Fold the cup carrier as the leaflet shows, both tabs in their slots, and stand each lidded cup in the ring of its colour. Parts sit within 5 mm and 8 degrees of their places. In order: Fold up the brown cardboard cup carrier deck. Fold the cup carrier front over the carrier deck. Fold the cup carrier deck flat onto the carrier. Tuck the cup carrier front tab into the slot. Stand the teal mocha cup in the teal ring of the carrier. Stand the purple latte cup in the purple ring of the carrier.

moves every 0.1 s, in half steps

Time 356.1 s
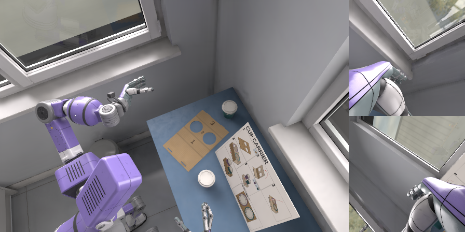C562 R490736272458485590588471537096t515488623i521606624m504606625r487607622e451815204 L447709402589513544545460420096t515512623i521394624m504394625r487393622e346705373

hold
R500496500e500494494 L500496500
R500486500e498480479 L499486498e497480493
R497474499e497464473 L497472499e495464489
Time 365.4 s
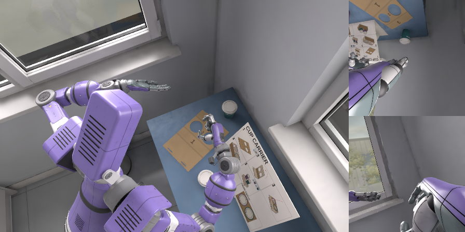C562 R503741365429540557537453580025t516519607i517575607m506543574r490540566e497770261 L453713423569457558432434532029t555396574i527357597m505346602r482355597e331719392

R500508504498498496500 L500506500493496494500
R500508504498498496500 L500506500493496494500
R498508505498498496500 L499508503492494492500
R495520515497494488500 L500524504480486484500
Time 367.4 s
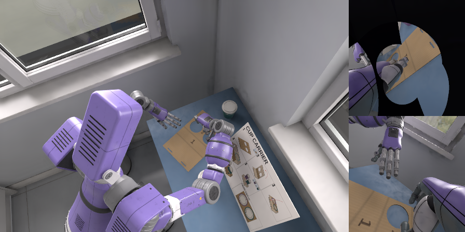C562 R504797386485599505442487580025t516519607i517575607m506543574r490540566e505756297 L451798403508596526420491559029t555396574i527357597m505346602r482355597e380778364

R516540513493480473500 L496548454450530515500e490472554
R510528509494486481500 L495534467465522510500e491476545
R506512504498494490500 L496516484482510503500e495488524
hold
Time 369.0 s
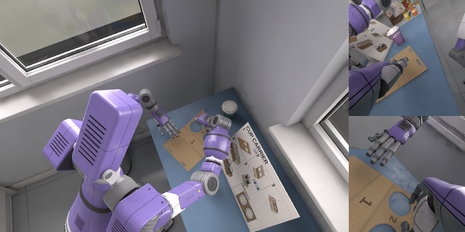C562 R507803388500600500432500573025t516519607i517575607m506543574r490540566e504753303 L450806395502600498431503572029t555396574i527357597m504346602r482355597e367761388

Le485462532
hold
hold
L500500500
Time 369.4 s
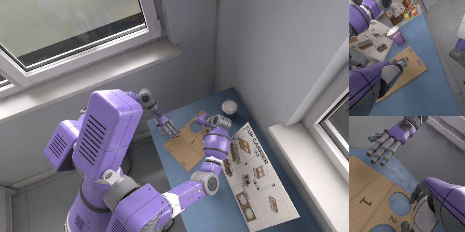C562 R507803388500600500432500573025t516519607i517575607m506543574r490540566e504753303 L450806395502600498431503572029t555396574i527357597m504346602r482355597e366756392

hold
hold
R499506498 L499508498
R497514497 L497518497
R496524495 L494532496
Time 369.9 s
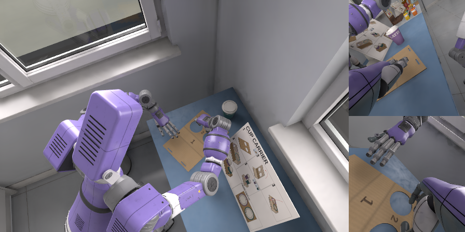C562 R507805388500600500432500573025t516519607i517575607m506543574r490540566e504753303 L449809394503600497431504572029t555396574i527357597m504346602r482355597e365757391

R495532493 L492544497
R496538495 L492550497
R497538497 L495552498
R497534499 L497546499
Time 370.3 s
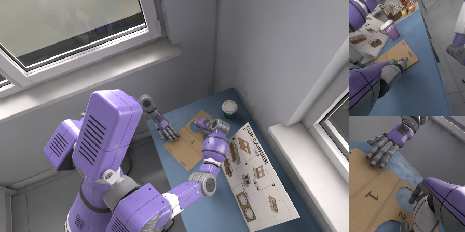C562 R506812387500600500432500573025t516519607i517575607m506543574r490540566e502756303 L448819394503600497431504572029t555396574i527357597m504346601r482355597e366759389

R499530498 L499540498
R500522500 L497532499
R501516502 L497532497r500501502
R503510501 L497528497i500501502m499504506r500502503
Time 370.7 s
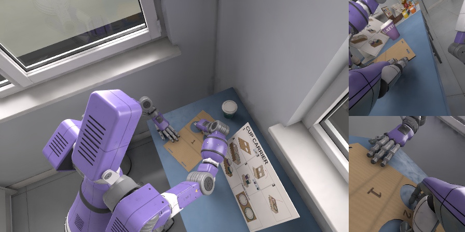C562 R506817387500600500432500573025t516519607i517575607m506543574r490540566e500756304 L448823394507600495431509572034t555396574i527353592m505340594r482351593e366761387

Li500501502m499508510
Li500503504m499508510r500505506
L498518496i500504506m500509511r500506508
Li501505507m500510512r500507508
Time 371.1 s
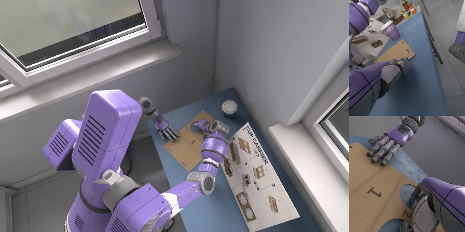C562 R506817387500600500432500573025t516519607i517575607m506543574r490540566e500756304 L448823394508599494431510572034t555396574i527353592m505341594r482352593e366762387

Li501506507m499512514r500507508
Li500507508m499513515r500507508
R503502501 Li500507508m499514515
Lm499514515r499507508
Ri499499501 Li500507508m499514516
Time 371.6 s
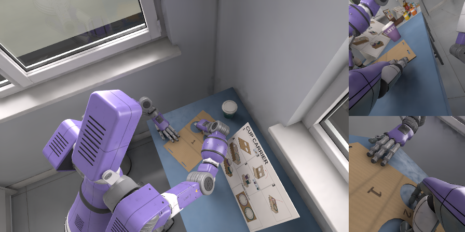C562 R506817387500600500432500573025t516519607i517575607m506543574r490540566e500756304 L449823393509599493431511572032t555396574i527355595m505343597r482354596e366762387

Lm499514516r499507507
Lm499515516
Rt501504499i500496500 Li500507507m499514515
Rt501505500i501495500
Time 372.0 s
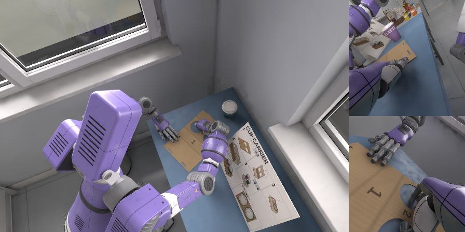C562 R506817387500600500432500573022t516521606i517573608m506543574r490540566e500756304 L449822393510599493431512572031t555396574i527356596m504344599r482355597e366762387

Rt501504500i501495500 Lm499514515r500506506
Ri500495500 Lm499515515
Rt500501500i500495500 Lr500506507
Rt500502500i500495500 Li500506507
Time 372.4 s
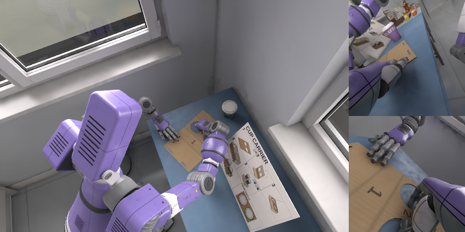C562 R506817387500600500432500573016t517524607i517566607m506543574r490540566e500756304 L449822393510599493431512572031t555396574i527357596m504344599r482355598e366762387

Rt500503500i500495500 Lm499517516
R501502502t500504500i500495500 Lm499518517r500506506
R501504502t500499499i500498500 Lm499518517
Rt500502499i500498499 Li500506506m499519517
Rt501505498i501496498m500500497r500500497 Lr500505505
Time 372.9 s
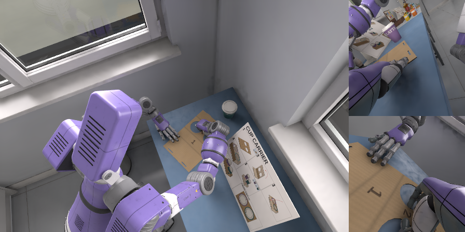C562 R506817387500600500432500573014t517524607i518564608m506543574r490540566e500756304 L449822393510599493431512572030t555396574i527357598m504345600r482356599e366762387

Rt500508497i501494497 Lm499519517
Rm500500497r500500497 Lm499519517r500504504
Ri501492497m500500497r500500497 Lm499519518
Rt500506498m500500497r500500497
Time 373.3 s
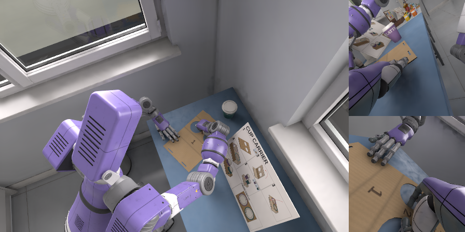C562 R506817387500600500432500573013t517526607i517565608m506543570r490540562e500756304 L449822393510599493431512572030t555396574i527357598m504345600r482356599e366762387

Lm499520518
Rm500500497r500501497 Li500505505r500503503
R501502502t501507497i502491496m500500497 Lm499521519
R501498502502500495500m500500497r500501497
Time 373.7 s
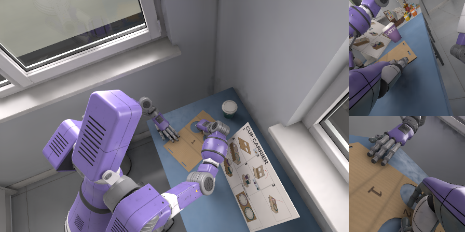C562 R506817387500600500432500573013t517526607i518565608m506543566r490541558e500756304 L449822393510599493431512572030t555396574i527357598m504345600r482356598e366762387

R498494501507500491500t501508496m500500497 Li501504504
R498488501513500486500r500501498 Lm499522519
R496482500516500482500
R495478498519500479500m500501499r500501499 Li500504505m499523520r500503503
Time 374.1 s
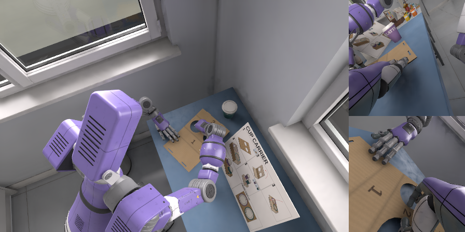C562 R506814387510599508432501573013t518526607i518565608m506543564r490542556e501760297 L449822393510599493431512572030t555396574i527357597m505345600r482356598e366762387

R494474496523500477500
R491472495524498475500
R491472493526498474500 Li500504504m498523520
R488472492526500474500 Li500503503m498524520
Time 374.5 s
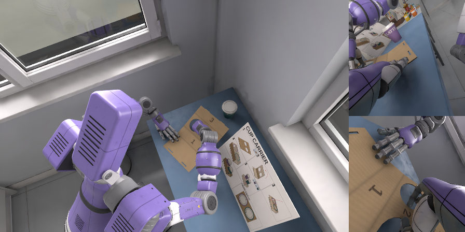C562 R505808386530591528432500573014t518526607i518565608m506544563r490543556e502764286 L449822393510599493431512572030t555396574i527357598m505345600r483356598e366762387

R486470488524500475500
R484470487524500475500 Lm499524521
R484474487524500475500
R481476486524500475500 Lm498525521
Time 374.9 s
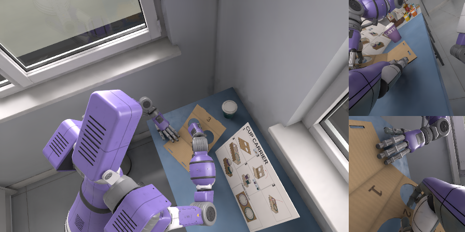C562 R503801384546578543432500573014t517526607i518565608m506544563r490543556e500768275 L449822393510599493431512572030t555396574i527357597m505345600r483356598e366762387

R480476484524500475500 Lr499502503
R478478483525500472500
R478480483525500472500 Lm498526521r499501502
R477484482524500475500
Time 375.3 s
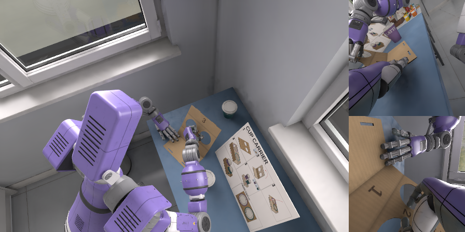C562 R499795380560558555432500573014t517526607i518565608m506544563r490543556e494772265 L449822393510599493431512572030t555396574i527357597m504346601r482356599e366762387

R476486480524500475500 Li499503503m499526522
R476488480523500473500 Lr499500500
R476490480523500473500 Lm498527522
R474492479523500473500 Li500502503
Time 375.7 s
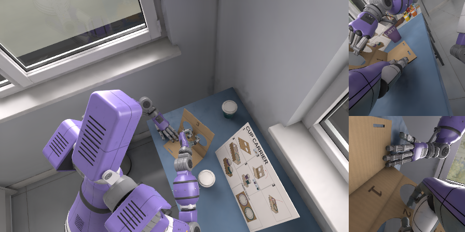C562 R495791376569535564432500573014t518526607i518565608m506544563r490543556e484777256 L449822393510599493431512572030t555396574i526357597m504345600r482355598e366762387

R474494479526500474500 Li500502503r500501500
R474496479526500474500 Lm499528523r501500500
R476498480524500475500 Li500502502
R480500483517500480500m500501499r500501500 Lm499529523r501501501
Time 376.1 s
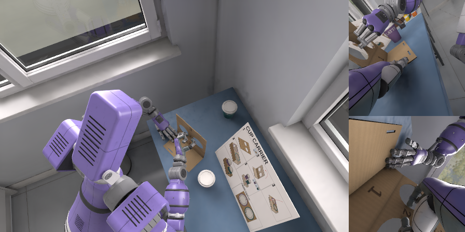C562 R490789371573510568432500573014t518526607i518565608m506544563r490543556e468781248 L449822393510599493431512572030t555396574i527357597m504345600r482355597e366762387

R486502488511500485500 Lr500501501
Lr500501501
R498504501 Lm499530523r500501500
Li500502502
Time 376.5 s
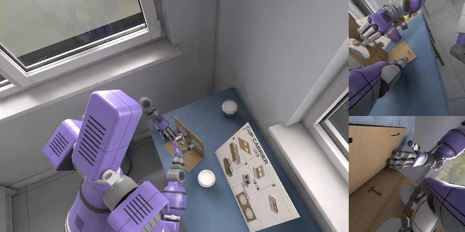C562 R488789370573504568432501573014t518526607i518565608m506545562r490543556e462781247 L449822393510599493431512572030t555396574i527357597m504346601r482356598e366762387

hold
R498502501500500500500t500507497i501493497
Rt500503503i499498505m500498506r500499501 Lr500499500
Rt500493513i498514516m499498527r500492515
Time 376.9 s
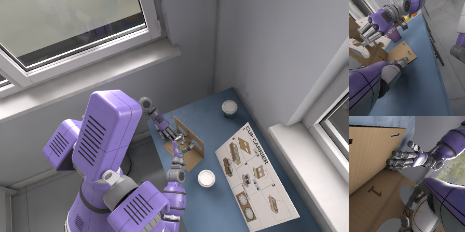C562 R488789370573503568432501573014t518526608i518564609m506545563r490543556e462781246 L449822393510599493431512572029t555396574i527357597m504346601r482356597e366762387

R501502502t499475517i500532517m498522554r499506549 Li500501501
Rt497464512i503539509m498558555r497544564
Rt500471504i503523501m499563535r498563550
Rt499485499i503511498r499554519
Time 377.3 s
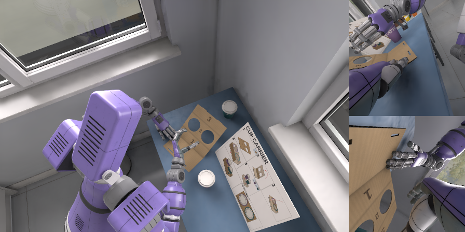C562 R488789370573503568432501573093t516492624i519603625m504598626r488586624e462781246 L449822393510599493431512572030t555396574i527357597m504346601r482355597e366762387

Rt499493498i502504499m500516500r500525501
Rr500513498
Rr500509499 Lm498529523
R503500501500502504500m500501500
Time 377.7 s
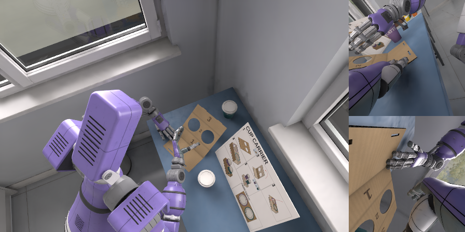C562 R488789370573504568432500573096t515488623i521606624m504606626r488606622e462781246 L449822393510599493431512572030t555396574i527357597m504346601r482355597e366762387

R507496501498510512500
R512488503494518522500
R518480506493528535500
R520474507493534544500 Li500501501
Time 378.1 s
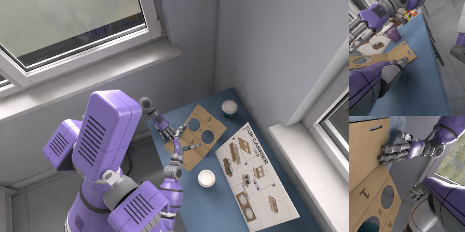C562 R491787370579517558442493581096t515487623i521606624m504606626r488607622e456783250 L449822393510599493431512572030t555396574i527357597m504346601r482355597e366762387

R520474507490536548500e451512560
R522472510489538546500e479510570
R524472511490538548500e505506578 Lm499529523
R525474513490538548500e525502585
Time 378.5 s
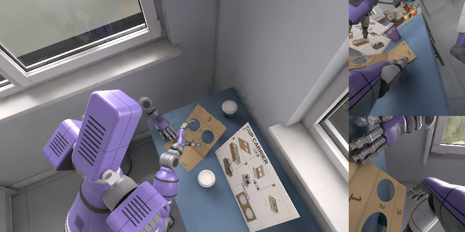C562 R496781371579553531474483595096t515487623i521606624m504606626r488607622e451785264 L449822393510599493431512572030t555396574i527357597m504346601r482355597e366762387

R526474515490538548500e539496592
R525476518490538548500e551490596
R525478518490538548500e560480596
R527482519488538549500e565472592 Li500501502m499528523
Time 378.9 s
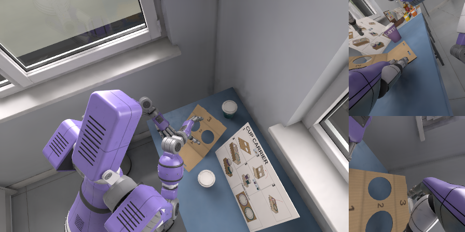C562 R500778373564576509503486599096t515487623i521606624m504607626r488607622e461783283 L449822393510599493431512572030t555396574i527357597m504346601r482355597e366762387

R533482521490538548500e568462589
R534486523490538548500e570454579
R535488522489536546500e570448568
R538490523490536548500e569444560
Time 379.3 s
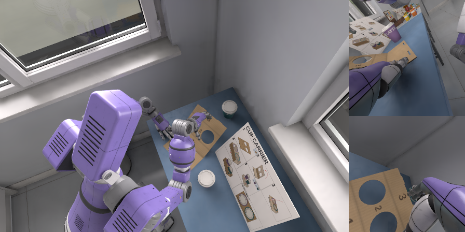C562 R506775377529595486536502593096t515487623i521606624m504607626r488607622e476773300 L449822393510599493431512572030t555396574i527356597m504345600r482355597e366762387

R539492525490536548500e568442552 Li500502502m499529524
R541494526492536547500e564438544 Lr500500499
R546494526491536545500e563434536 Lm499530524
R549500529490534543500e559430532 Li500501501r500501500
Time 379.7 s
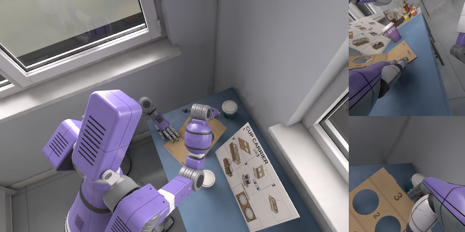C562 R512774381495597477553522582096t515487623i521606624m504607626r488607622e490760311 L449822393510599493431512572030t555396574i527356597m504345600r482355597e366762387

R546518532486520530500e548434527
R536536533485506517500e535444522 Lr500500501
R515548515489500509500e522470506 Lr500500501
R492538492493500505500e516500482
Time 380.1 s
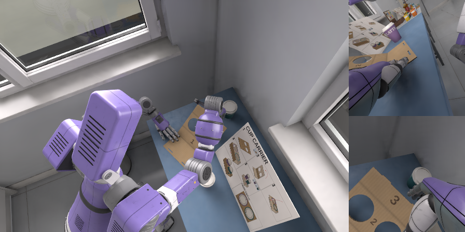C562 R518780386476591468556540573096t515487623i521606624m504607626r488607622e498748315 L449822393510599493431512572030t555396574i527356596m504345600r482355597e366762387

R461504464500504500500e523522456
R439470448504508498500e532522441 Li500502502
R430458443504510498500e538510441
R430466443500508500500i501495502e536498452
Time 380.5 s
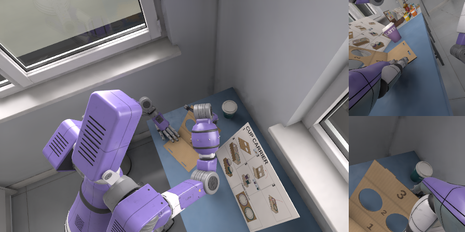C562 R506774375476593472561537570096t515487623i521607624m504607626r488607622e505751305 L449822393510599493431512572030t555396574i527357597m504345600r482355597e366762387

R438466450496506502500i500497501e531486470
R438468452495506504500i500497501e526482480
R437474455494506507500e527476482
R437482453494504507500e530470483
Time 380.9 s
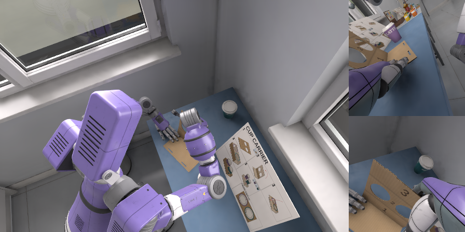C562 R492768365473592471563540566096t515487623i521605624m504607626r488607622e511747299 L449822393510599493431512572030t555396574i527357597m504345600r482355597e366762387

R442490455494504507500e528470484
R442504455492506508500e520478485
R443524463492508508500i501500500e513486486
R451542471492508508500e510492487
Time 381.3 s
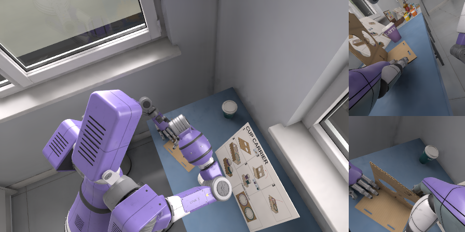C562 R480770356468589469565545561096t515487623i521606624m504607625r488607622e516743295 L449822393510599493431512572030t555396574i527357597m504345600r483355597e366762387

R457550470492504508500e513492484
R463548468494500507500i500499500e514488481
R464544467496500506500m500499500e515484483
R465540469i499498501e512484486 Lr496500500
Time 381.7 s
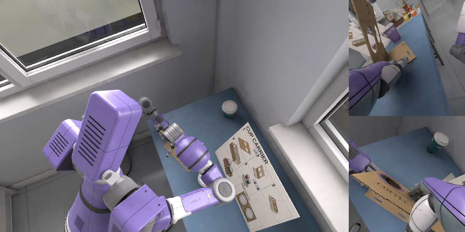C562 R472779349464587466564549559096t515487623i522607623m504607625r488607622e518740292 L449822393510599493432512572030t555396574i525356596m502345600r488355598e366762387

R471536473i499495502e509486492 Lr495500500
R481534480e507490495 Li502502502m503530524r495500499
R492534491500500500500i500496501e502502495 Lr494500499
R500532500501500497500
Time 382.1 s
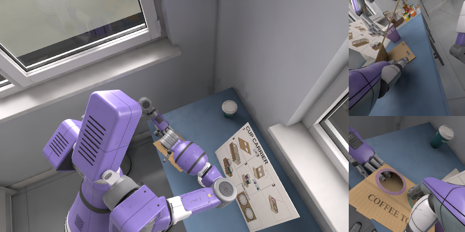C562 R468786345465588467564548560096t515487623i521604625m504606625r488607622e520738291 L449822393511599493432513572030t555396574i526356596m502345600r488356598e366762387

R504530505 Li503502503m504531524r493499499
R507526506501500497500i499499500 Lr492500500
R507522506i499500500 Lm504531524
R507516506501500497500i499500500 Lr491500499
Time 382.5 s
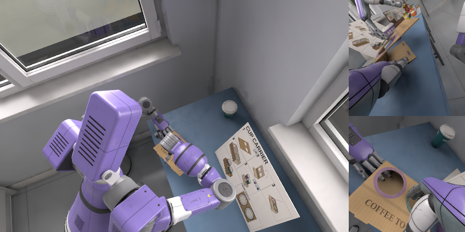C562 R468790346467589468565546560096t515487623i521601625m504606625r488607622e519740290 L449822393511599493432512572030t555396574i527356597m503346601r486356598e366762387

Ri499500500 Lm504530523r490500499
R503504503500500500500i499499500 Li501501501r490500499
Lr491500500
Ri499497501
Li501502502r491500499
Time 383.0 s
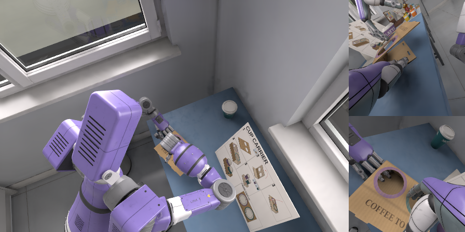C562 R469790346467589469566545561096t515488623i521601625m504606625r488607622e519740290 L449822393511599493432512572030t555396574i527356597m503346601r483355597e366762387

Ri499496501 Lm505530523
Ri499495501
Lm505529523
hold
Li500502502
Ri499497501 Lm506529523
Ri499496501
Lr491500500
hold
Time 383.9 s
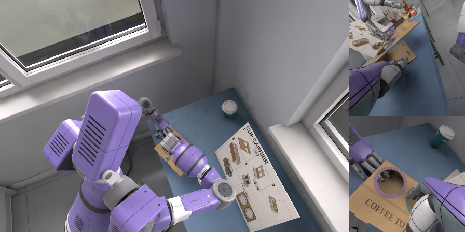C562 R469791346467589469566545561096t515488623i520597626m504606625r488607622e519740290 L449822393511599493432512572030t555396574i527357597m503346600r482354596e366762387

Ri500498500
Lr492501500
Ri500499500 Lm507528523r492502501
Ri501499500 Lr492502502
Lr492501500
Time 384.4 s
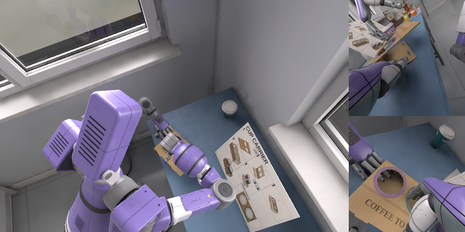C562 R469791346467589469566545560096t515487623i520597626m504606625r488607622e519740290 L449822393511599493432512572030t555396574i527357597m504346601r482354597e366762387

Lr492502501
Lm507529523r492500499
Li500502503r492500498
Ri501498501
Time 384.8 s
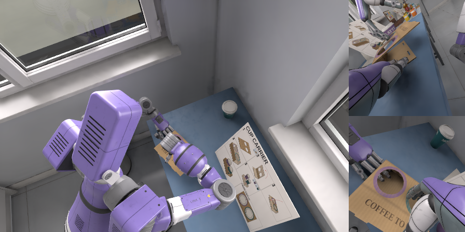C562 R469791346467589469566545560096t515487623i520597626m504606625r488607622e519740290 L449822393510599493432512572030t555396574i527356596m504345600r482355598e366762387

Ri501497501 Lm507530524r492501499
L494524502510500518500
Li500502502m507531524r492501500
Lr492502500
R501504502500498500500t500508502i500495501m500497500r500497500 Li499502502
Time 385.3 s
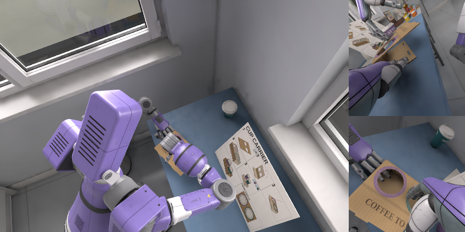C562 R469791346467589469566545560096t515487623i521597626m504606625r488607622e519740290 L449822393510599492432512572030t555396574i527356596m504345600r482356598e366762387

R500506504503498497500t500513502i500494500m500492500r500492500 Li499503503r492502501
R499510507508498492500t500516501i500492499m500488500r500489500 Lr492500499
R500512506509498490500t500512500m500488500r500489499
R500512504511496489500t500509499i501491499m500488500r500489500 Lr492500500
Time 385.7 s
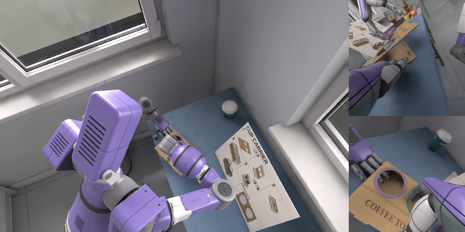C562 R469792347472592473568539563074t515503625i521590626m504595625r488596622e519741290 L449822393510599492432513572030t555396574i527357597m504346601r482357598e366762387

R502510506511496489500i500496500m500488500r500489500 Lr492500499
R504510505511498489500t500505500i500495500m500495500r499495500 Lm507530523r492500500
R505510507511498489500i500496500m500495500r499496500 Li499502502r493500500
R505508507511498489500t500507500i500496500m499500500r500497500
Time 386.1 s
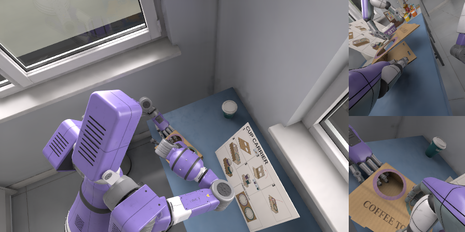C562 R470794348480596481569528567060t515510624i521584625m504585625r487587622e518742289 L449822393510599492432513572029t555396574i527357597m504346601r482356598e366762387

R507508506511498489500t500513499i500494500m500498499 Lm507530523r493499498
R507510506511498489500t500499500i500501500m500499500 Li499502503
R507510506511498489500t500496500r500499500
R505508507511498489500i500505500 Li499501502r494499498
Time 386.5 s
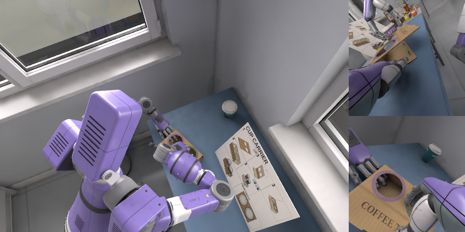C562 R471795348488599488570517570053t515514624i521580625m504583625r488584622e518743289 L449822393510599493431512572030t555396574i527357597m505346601r481356598e366762387

R508508508511498489500
R508508508511498489500i501505500e498500501 Li498501501
R507506506513496486500i501505501
R508504503516494482500 Lm505530523r496499499
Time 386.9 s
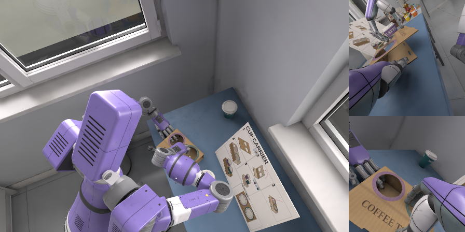C562 R472797349497600497569504572057t515511624i521583625m504583625r488583622e517744288 L449822393510599492431512572030t555396574i527357597m506346601r481355597e366762387

R511504489511494489500
R514502477503492497500i500501500 Lr496499499
R515500468499490503500i499498499
R513502469495490504500 Lm504530523r497498498
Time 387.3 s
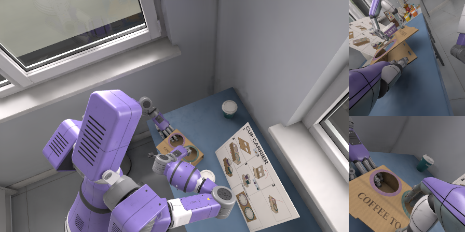C562 R474797346501600501566498575059t515511624i522585626m504583625r488583622e520743282 L449822393510599492431512572030t555396574i526357597m506346601r481355598e366762387

R511508480487494510500i500498500e515478479 Lr497499498
R507512497478498516500 Li500501501r497500499
R507512506474498520500t499499501 Lr498502502
R505512507474498522500 Lm503529523r497499498
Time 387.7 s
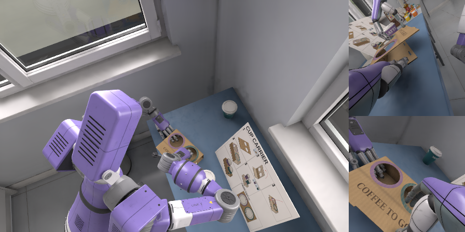C562 R475799342493599490562513577057t515511624i521583626m504583625r488583622e522739280 L449822393510599492431512571030t555396574i526357597m506346601r482355598e366762387

R502510504474498522500 Lr497498497
R498510501474498522500
R498510501474498520500 Lr497498496
R498508501475498519500 Lm502529523
